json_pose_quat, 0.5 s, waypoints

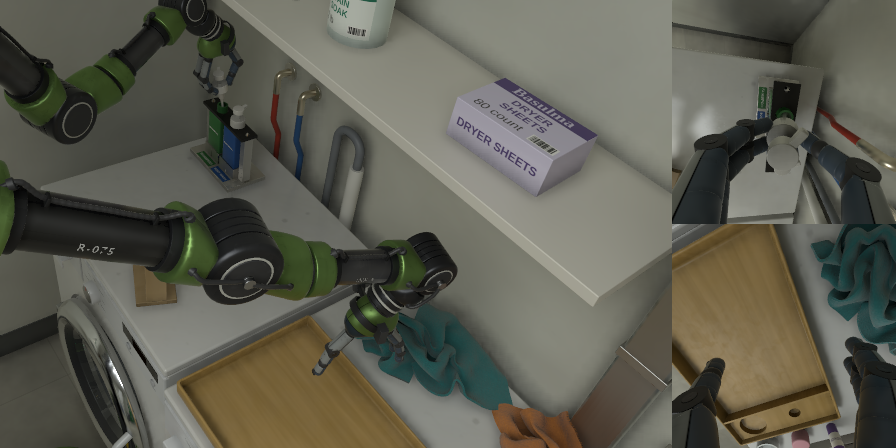R 661 -165 138, 0 0 -100, 100 0 0, 126, tips 0 -75 146, 12 74 147, -12 74 147. L 599 584 225, 13 7 -99, 94 32 14, 27, tips 0 23 145, 12 -20 147, -12 -21 146. Base. Camera 233 -753 1086, 36 65 -67, 92 -35 15
{"right": {"position": [0.661, -0.165, 0.138], "rotation": [0.001, -0.707, -0.707, 0.002], "gripper": 0.126, "thumb": [0.000, -0.075, 0.146], "index": [0.012, 0.074, 0.147], "middle": [-0.012, 0.074, 0.147]}, "left": {"position": [0.599, 0.584, 0.225], "rotation": [0.032, 0.581, 0.811, 0.064], "gripper": 0.027, "thumb": [0.000, 0.023, 0.145], "index": [0.012, -0.020, 0.147], "middle": [-0.012, -0.021, 0.146]}, "base": [0.000, 0.000, 0.000]}

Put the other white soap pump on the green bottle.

{"right": {"rotation": [0.001, -0.707, -0.707, 0.001]}, "left": {"position": [0.612, 0.588, 0.189], "rotation": [-0.017, 0.584, 0.812, 0.002], "gripper": 0.012, "thumb": [0.000, 0.014, 0.142], "index": [0.012, -0.010, 0.144], "middle": [-0.012, -0.012, 0.143]}}
